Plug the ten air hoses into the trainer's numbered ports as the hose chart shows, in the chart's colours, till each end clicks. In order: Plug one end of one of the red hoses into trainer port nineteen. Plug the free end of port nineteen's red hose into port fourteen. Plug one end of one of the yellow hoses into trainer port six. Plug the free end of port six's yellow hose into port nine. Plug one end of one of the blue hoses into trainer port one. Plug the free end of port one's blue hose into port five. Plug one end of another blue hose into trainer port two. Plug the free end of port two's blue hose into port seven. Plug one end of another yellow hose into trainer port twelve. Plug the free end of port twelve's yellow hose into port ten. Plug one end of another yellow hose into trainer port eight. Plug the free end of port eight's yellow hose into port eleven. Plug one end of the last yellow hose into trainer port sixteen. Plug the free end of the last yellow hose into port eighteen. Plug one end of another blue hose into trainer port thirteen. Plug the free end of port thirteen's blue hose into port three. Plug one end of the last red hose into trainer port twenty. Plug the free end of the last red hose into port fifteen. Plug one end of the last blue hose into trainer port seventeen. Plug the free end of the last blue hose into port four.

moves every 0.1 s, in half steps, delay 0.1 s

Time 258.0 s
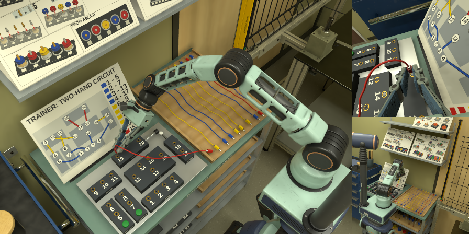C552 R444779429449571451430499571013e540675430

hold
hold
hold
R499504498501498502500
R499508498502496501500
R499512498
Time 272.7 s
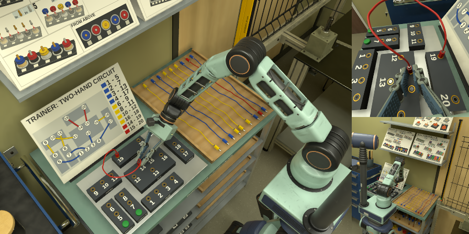C552 R466787419449570450422489562013e547666432

hold
R500500500500500500500
hold
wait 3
R500500500500500500510
hold
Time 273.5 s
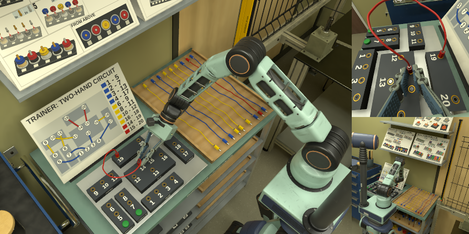C552 R466787419449570450422489562013e547666432

hold
hold
hold
hold
R506480509504500499500
R517456518508498498500
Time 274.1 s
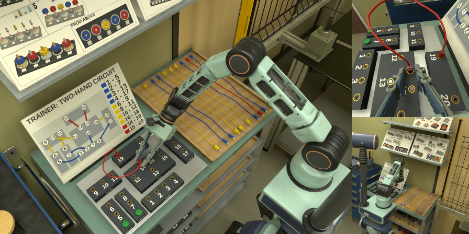C552 R467786419449570450422489562023e547666432

R531426531516492498500
R539408539522486498500
R540390541531480500500
R537386540537476498500
R538398548541474497500
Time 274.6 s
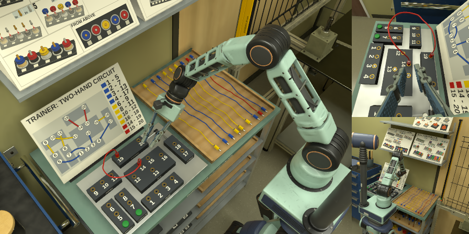C552 R474766427454578458417479552023e558648422

R542422563543472497500
R552466587543472497500
R560506608541474497500
R564528617539474498500
R564530617539474498500
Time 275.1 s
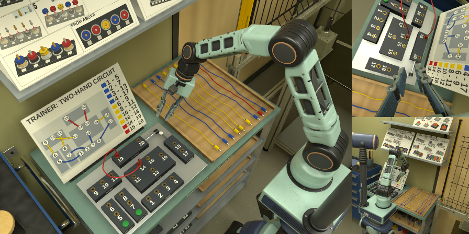C552 R487751447462591481408466520023e568637413

R561530614539476500500
R560532616541476499500
R545536616541476499500
R520540615543474499500
R474548604543474499500
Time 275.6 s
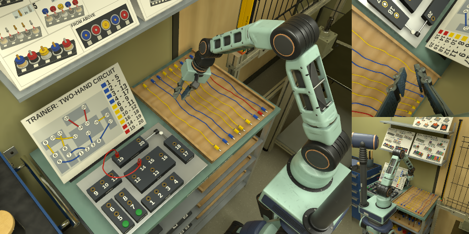C552 R504760481464593509408466482023e571639421

R432554593543476499500
R408558582543476499500
R405558577541476499500
R404556575540476502500
R404556575540476502500
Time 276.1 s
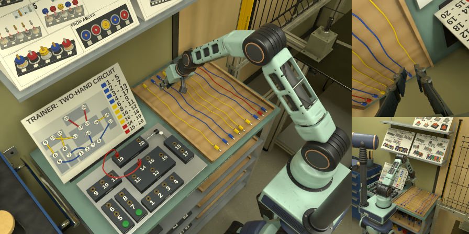C552 R485775506461585535415481450023e558655432

R409552570538478502500
R417546561533480501500
R438534546527486501500
R458522530519490503500
R479510514
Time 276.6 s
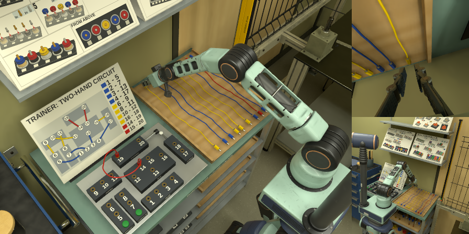C552 R465787522454573550426499433023e544678438

R493502504
hold
hold
R502518499502504499500
R504536501502508499500
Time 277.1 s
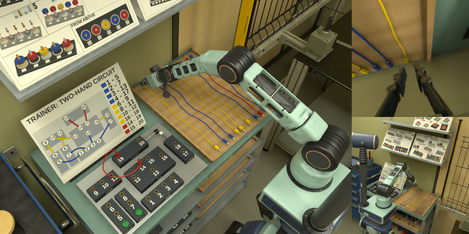C552 R464788523452571551427500432023e543681439

R501540498
R502530501
R502516499501502502500
R499506498
hold
